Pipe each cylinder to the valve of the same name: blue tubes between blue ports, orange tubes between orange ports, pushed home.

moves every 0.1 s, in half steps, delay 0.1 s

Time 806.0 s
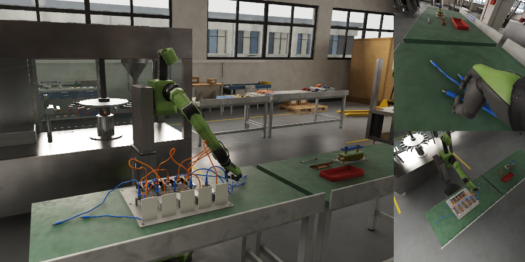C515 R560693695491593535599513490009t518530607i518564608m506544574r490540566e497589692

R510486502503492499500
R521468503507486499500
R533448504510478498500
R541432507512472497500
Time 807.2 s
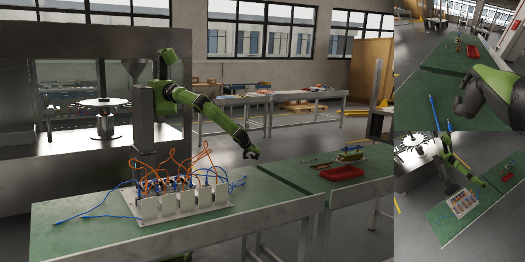C515 R588661698494594535598499521009t518530607i518564608m506544574r490540566e513577698

R549500504483520484500
R537500501486518487500
R524500500490514489500
R517500501492508492500
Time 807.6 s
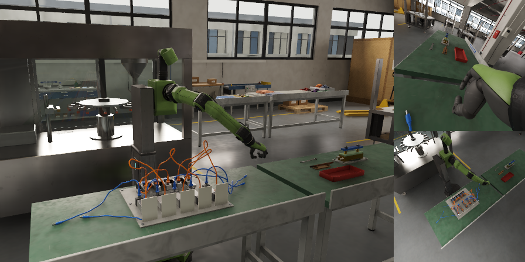C515 R600661698509597523599489507009t518530607i518564608m506544574r490540566e514576699

R508500501497504497500
hold
hold
hold
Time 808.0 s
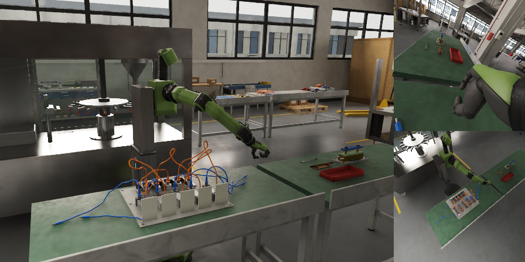C515 R602661698513597520599486503009t518530607i518564608m506544574r490540566e514576699

B500500505
B500500518
B500500531
R502498505 B500500534
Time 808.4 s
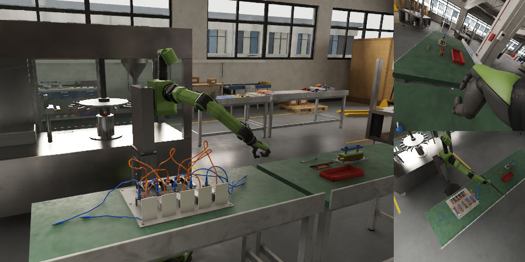C515 R607661706512597520599486508009t518530607i518564608m506544574r490540566e519576702

B500500523
R498500499
hold
hold
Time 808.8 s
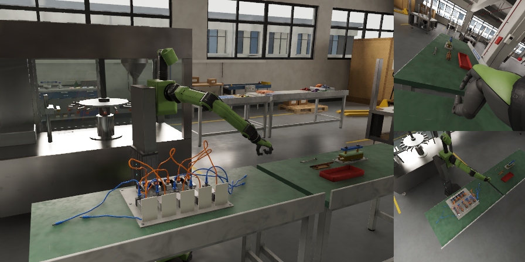C515 R611661714511597521598486512009t518530607i518564608m506544574r490540566e523576706

hold
hold
hold
hold
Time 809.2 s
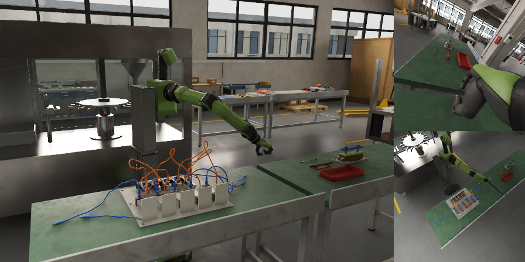C515 R611661713511597521598486512009t518530607i518564608m506544574r490540566e523576706

hold
R500494500
R500482500e500482500
R499466502e500468500
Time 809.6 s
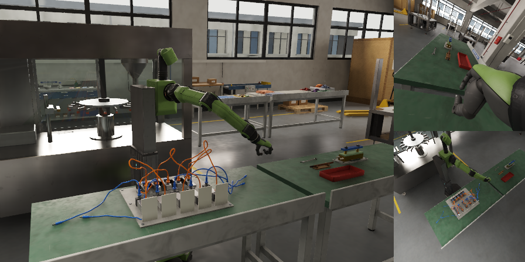C515 R611659713511597521598486512009t518530607i518564608m506544574r490540566e523575706

R497458501e500458500
R497462501e500462500
R497476501e500476500
hold
